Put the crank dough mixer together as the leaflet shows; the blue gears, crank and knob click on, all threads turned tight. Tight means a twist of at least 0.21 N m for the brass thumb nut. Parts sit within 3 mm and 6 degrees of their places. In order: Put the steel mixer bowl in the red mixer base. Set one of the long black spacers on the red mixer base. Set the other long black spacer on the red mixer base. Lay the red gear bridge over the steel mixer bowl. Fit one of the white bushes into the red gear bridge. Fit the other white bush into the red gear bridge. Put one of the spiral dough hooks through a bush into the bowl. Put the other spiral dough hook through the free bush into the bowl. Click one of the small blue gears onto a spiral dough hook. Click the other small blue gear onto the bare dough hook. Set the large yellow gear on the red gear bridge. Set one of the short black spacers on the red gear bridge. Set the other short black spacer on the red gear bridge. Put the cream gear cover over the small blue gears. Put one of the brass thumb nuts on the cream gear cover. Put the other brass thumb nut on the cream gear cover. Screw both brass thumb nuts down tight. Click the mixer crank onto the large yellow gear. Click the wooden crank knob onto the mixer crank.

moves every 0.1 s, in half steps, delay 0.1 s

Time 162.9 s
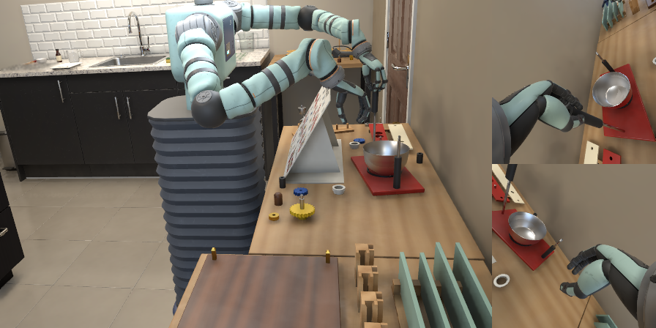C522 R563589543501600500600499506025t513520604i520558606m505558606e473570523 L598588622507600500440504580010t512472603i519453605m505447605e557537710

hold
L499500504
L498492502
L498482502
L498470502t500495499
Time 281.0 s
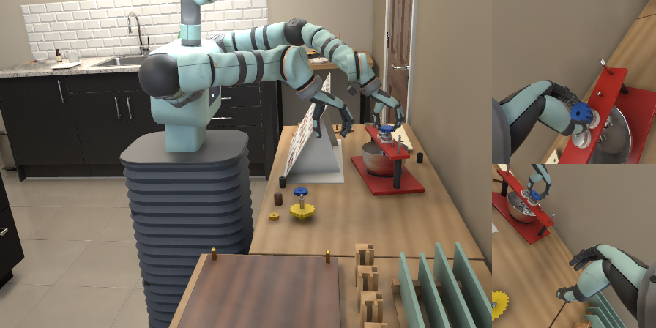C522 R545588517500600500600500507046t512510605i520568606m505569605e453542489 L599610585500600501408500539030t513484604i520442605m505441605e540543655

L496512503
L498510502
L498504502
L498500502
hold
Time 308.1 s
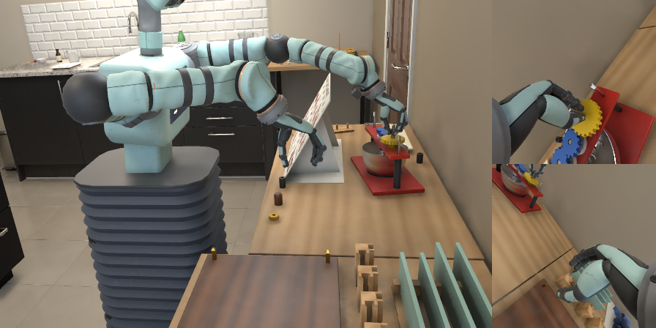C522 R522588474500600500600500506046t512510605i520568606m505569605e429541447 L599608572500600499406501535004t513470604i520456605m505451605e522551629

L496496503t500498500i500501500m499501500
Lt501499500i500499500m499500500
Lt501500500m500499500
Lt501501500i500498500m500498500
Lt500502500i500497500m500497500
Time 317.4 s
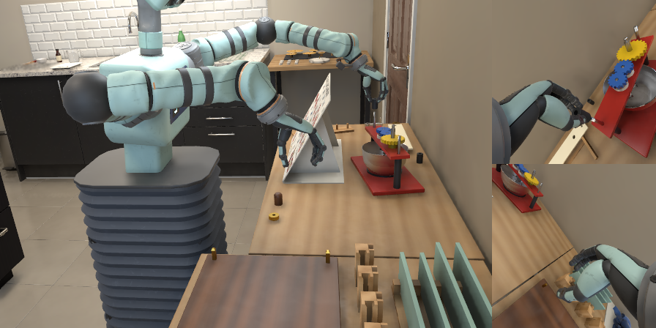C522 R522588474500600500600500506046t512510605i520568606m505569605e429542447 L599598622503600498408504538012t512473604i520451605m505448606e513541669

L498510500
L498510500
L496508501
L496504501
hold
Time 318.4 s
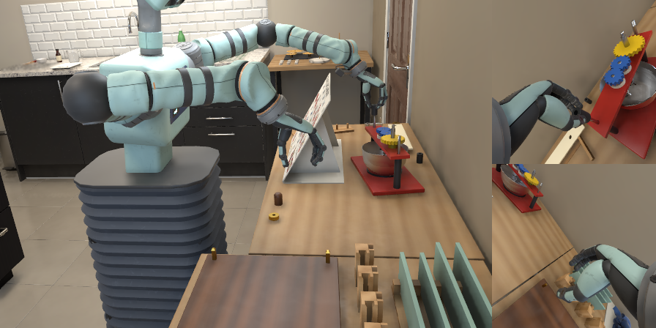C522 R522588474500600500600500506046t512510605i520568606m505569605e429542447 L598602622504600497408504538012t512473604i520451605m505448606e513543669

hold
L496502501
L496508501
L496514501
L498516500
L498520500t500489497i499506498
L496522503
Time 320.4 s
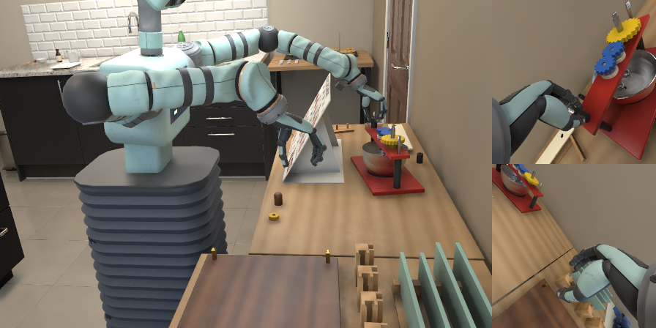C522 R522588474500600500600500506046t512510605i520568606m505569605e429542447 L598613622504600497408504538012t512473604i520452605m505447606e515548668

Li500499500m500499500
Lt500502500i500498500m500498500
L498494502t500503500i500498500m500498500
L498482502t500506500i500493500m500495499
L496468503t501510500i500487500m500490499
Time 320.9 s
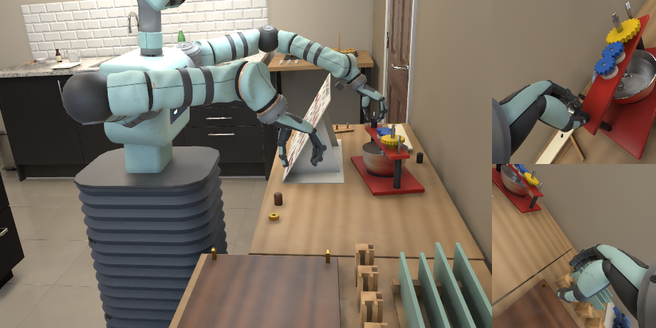C522 R522588474500600500600500506046t512510605i520568606m505569605e429542447 L598613622504600497408504538016t511476605i521449605m505445606e515548668

L496446503t501509500i500488500
L494430511m500494500
L485440539t501503500i499496500
L478460567
L473478578
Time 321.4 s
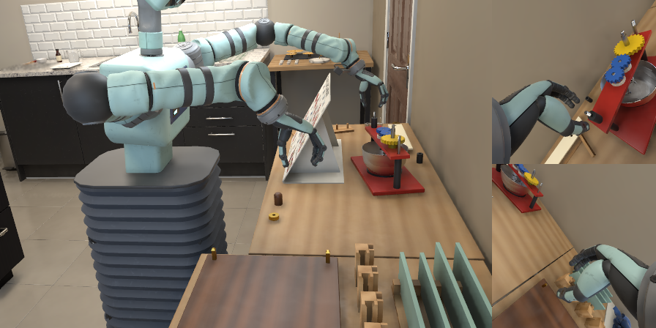C522 R522588474500600500600500506046t512510605i520568606m505569605e429542447 L597600626504600497408504538038t512485605i520436605m505435605e511542673

L473490578500500502500e469494542
L479492565
L483494550500500502500
L486496535
L492494522
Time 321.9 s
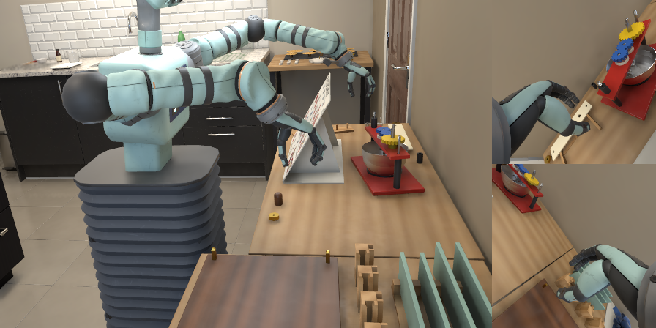C522 R522588474500600500600500506046t512510605i520568606m505569605e429542446 L591597644503600498408504538039t513486605i520435605m505435605e503540684

L496496511
hold
hold
hold
B500501497
B499506489
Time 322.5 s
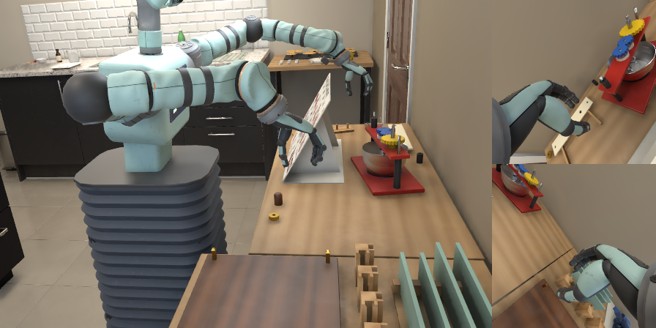C522 R522588474500600500600500506046t512510605i520568606m505569605e429542446 L590596647503600498408503538039t513486605i520435605m505435605e501540686

B498513478
B498520467
L496500509500500500500 B498526457
B497532447
B496536439
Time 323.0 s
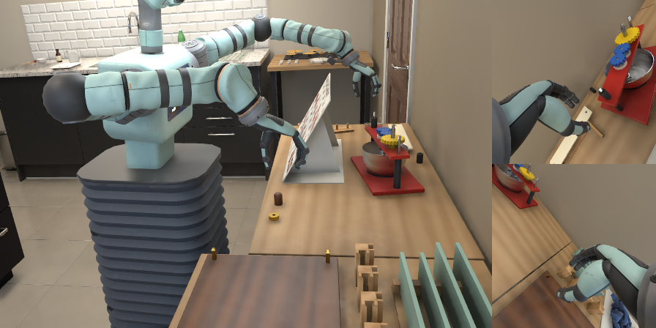C522 R511588473500600500600500496046t512510605i520568606m505569605e417542455 L596596638502600498412503547039t513486605i520435605m505435605e512540686

B497540432
L498496501 B497543428
B497545425
B497546423
B497545424
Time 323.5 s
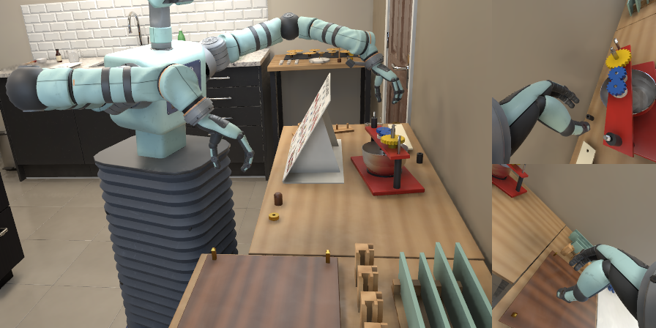C522 R483588476500600500596500471046t512510605i520568606m505569605e387542483 L608596614502600497427503569039t513486605i520435605m505435605e539540681

B496543426
B497541430
B497538437
B497533444
B497528452
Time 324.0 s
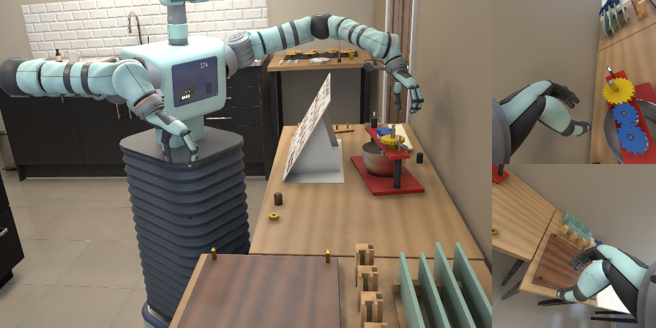C522 R456588487500600500584500446046t512510605i520568606m505569605e365542520 L614596586501600497449503586039t513486605i520435605m505435605e565540669

B498522463
B498516474
B499509485
hold
hold
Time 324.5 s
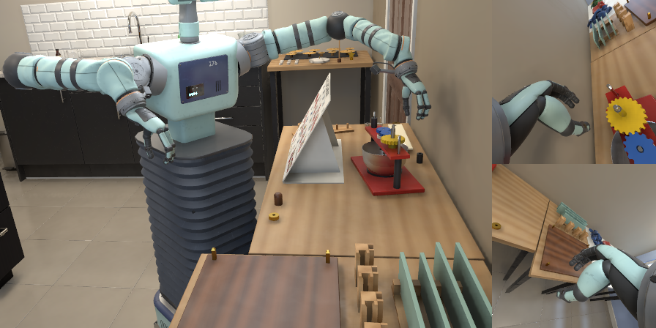C522 R445588495500600500576500435046t512510605i520568606m505569605e358542539 L614597573500600497460503592039t513486605i520435605m505435605e576540661

hold
hold
hold
hold
hold
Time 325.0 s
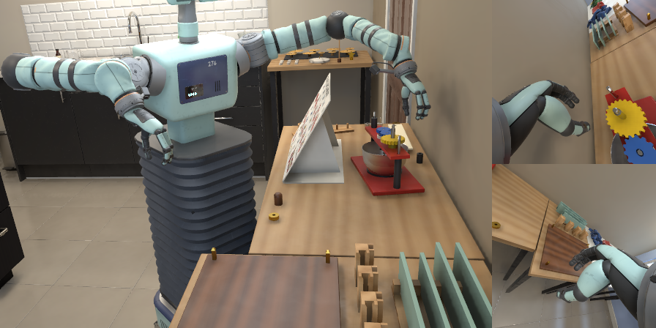C522 R444588494500600500576500435046t512510605i520568606m505569605e358542539 L613596572501600497460503592039t513486605i520435605m505435605e576540661

hold
hold
L505508514
L513520527
L524536542500502500500
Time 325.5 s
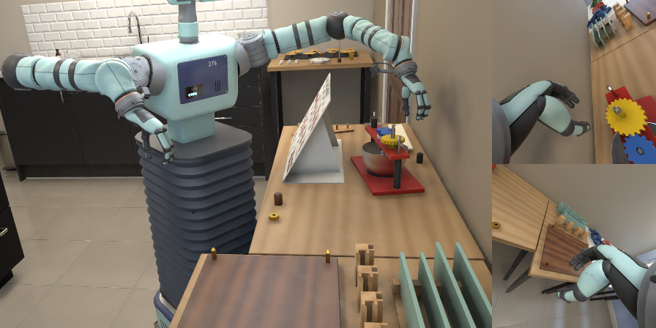C522 R444588494500600500576500435046t512510605i520568606m505569605e358542539 L614597573501600497460503592039t513486605i520435605m505435605e576541662

L532550555
L536560566502502501500
L540564568502504501500
L540564568503504500500
L540564568
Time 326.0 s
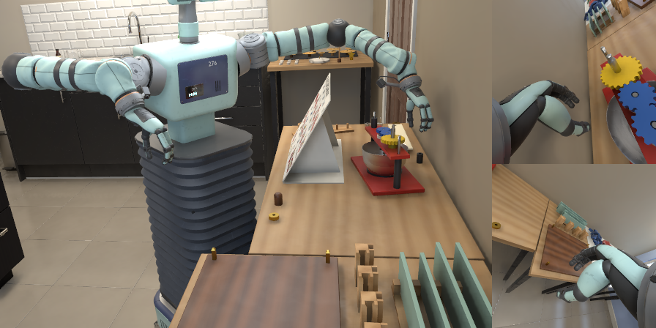C522 R444588495500600500576500435046t512510605i520568606m505569605e358542539 L623612588500600498462502593039t513486605i520435605m505435605e577549670

L536560566501502498500
L534556562500502500500
L528552550502502501500
L520546537
L509532521e500520493
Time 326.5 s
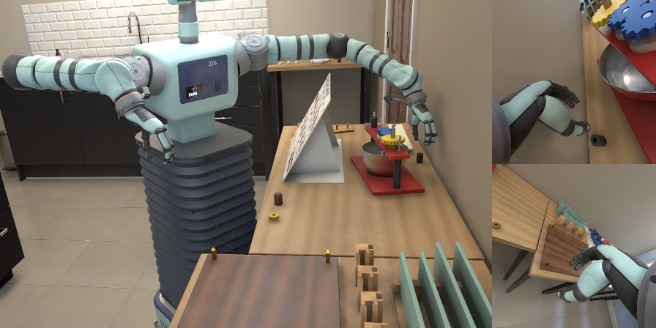C522 R444588495500600500576500435046t512510605i520568606m505569605e358542539 L633629604500600499464500593039t513486605i520435605m505435605e577560674

L501522508
L499508502
hold
hold
L499496502
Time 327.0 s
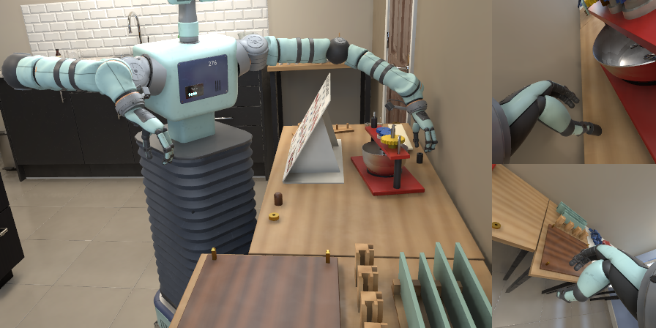C522 R444588495500600500576500435046t512510605i520568606m505569605e358542539 L635635607500600500464500593039t513486605i520435605m505435605e577563673

hold
L498490503
L498478506
L498480516
L497492528
L498506526
L498514516
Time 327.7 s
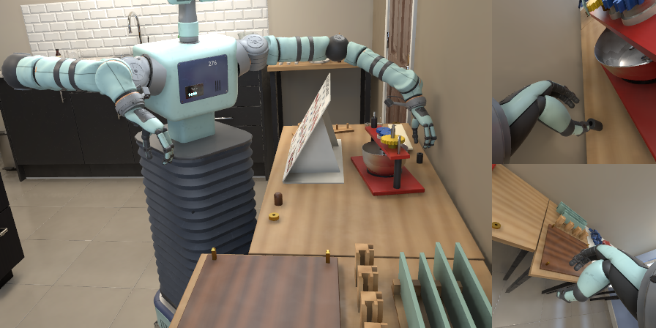C522 R444588495500600500576500435046t512510605i520568606m505569605e358542539 L634632610500600500464500593039t513486605i520435605m505435605e577561677

L498512506
hold
hold
hold
hold
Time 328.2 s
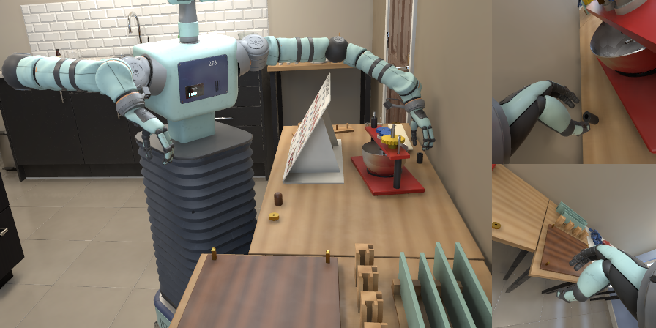C522 R444588495500600500576500435046t512510605i520568606m505569605e358542539 L635635612500600500464500593039t513486605i520435605m505435605e577563677

L499510502t500494500i500505500m500505500
L497524500
L497530500t500494500i500505500m500505500
L497530500t500495500i500505500m500505500
L499520502t500496500i500505500m500505500
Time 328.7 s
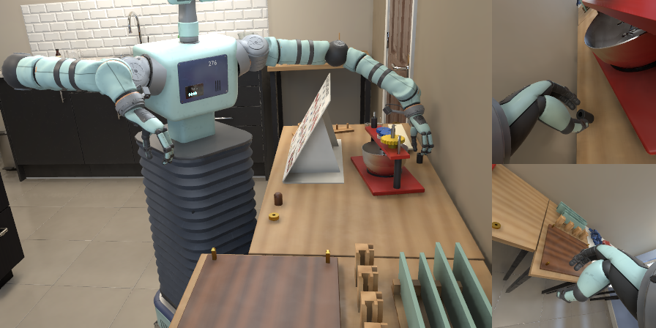C522 R444588495500600500576500435046t512510605i520568606m505569605e358542539 L634641612500600500464500593028t513480605i520440605m505440605e577566676

L499510502t500496500i500505500m500505500
Lt500495500i500505500m500505500
Li500505500m500505500
Lt500495500i500505500m500505500
L499494502t500500499i500505500m500501500
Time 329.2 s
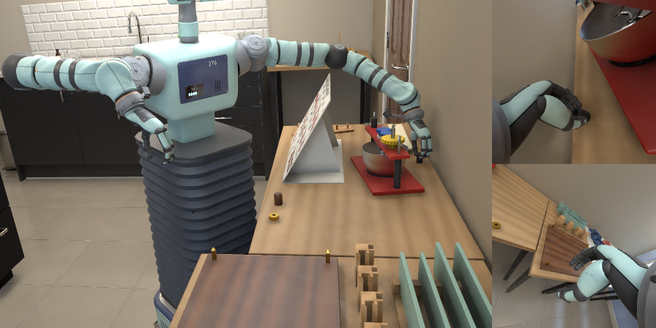C522 R444588495500600500576500435046t512510605i520568606m505569605e358542539 L634643612500600500464500593016t513475605i520448605m505447606e576568675

L497480500i500505500
L495462496t500496499i500501500m500503499
L486440485500496500500t500491498i500501499m500505498e504452505
L476422468500490500500t501490498
L467418454500484500500t501490498i499503498
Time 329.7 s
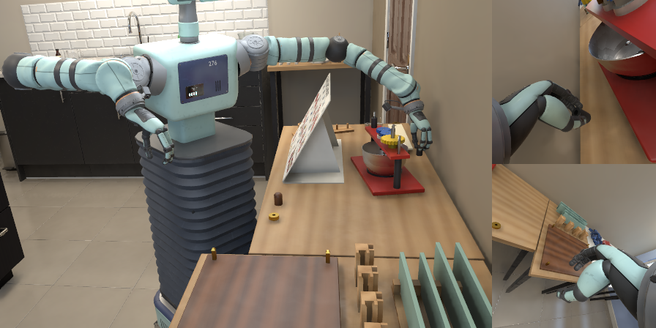C522 R445588495500600500576500435046t512510605i520568606m505569605e358542539 L633634610500600500462500593013t513475604i520450606m505448606e577562677

L461420445500482500500i499504499m500505498
L459422441500482500500t500490498i499505499m500506498
L459424438500480500500t500489497
L457426437499480502500i499505498m500507497
L455428436499480502500t500488496
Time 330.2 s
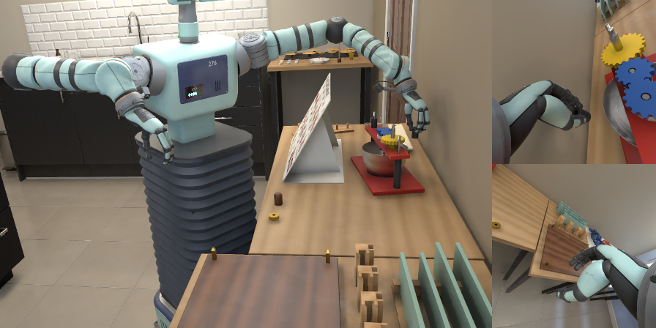C522 R444588495500600500576500435046t512510605i520568606m505569605e358542539 L622613594501600500447500585012t513474605i520450606m505448606e576545674

L453434432500480500500e495460452
L453440429500480500500
L451448425500482500500
L448456422500482500500
L448464422500482500500t500490497i499504499m499506498
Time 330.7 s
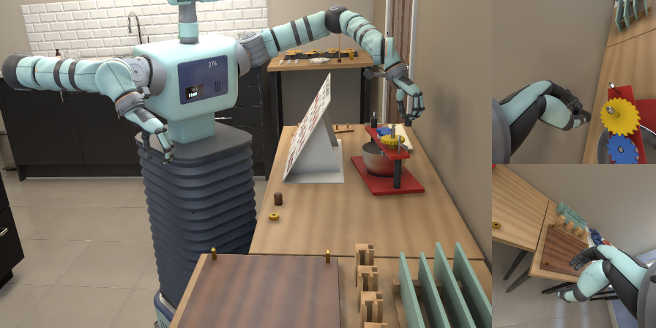C522 R444588495500600500576500435046t512510605i520568606m505569605e358542539 L610598573501600500433500574012t513473605i520450605m506448606e575535662

L448470425499482502500t500489497
L456478438499484502500t500490498
L465488453500488500500t500489497m500507497
L480502473t500491497
L491512489t499492498i500504499m500505498e495504479
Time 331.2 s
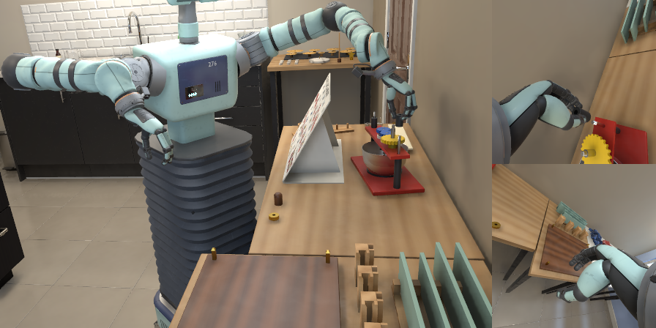C522 R444588494500600500576500435046t512510605i520568606m505569605e358542539 L599592557500600501423500564012t513473605i520450605m505448606e571531644

L498510499e498504489
Li500503499e499502494
hold
hold
hold
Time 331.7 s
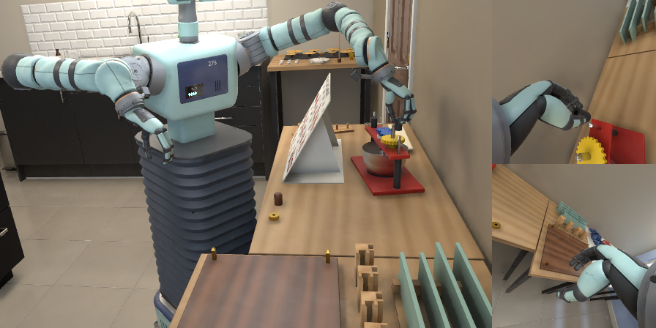C522 R444588495500600500576500435046t512510605i520568606m505569605e358541539 L598594555500600500423500564013t513474605i520451605m505448606e570532642

hold
hold
L502498504
Lt500491497m500506498
Lt501490497i499503499
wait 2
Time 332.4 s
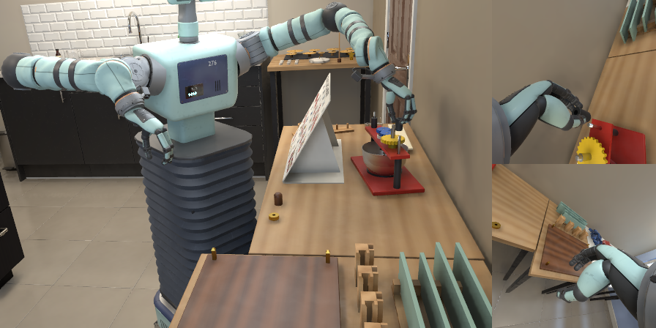C522 R444588494500600500576500435046t512510605i520568606m505569605e358541539 L598595555500600500423500564012t513474605i520450605m505448606e570532642

L502496511
L507496517t500492498
L507498517
L507498515
L503498510
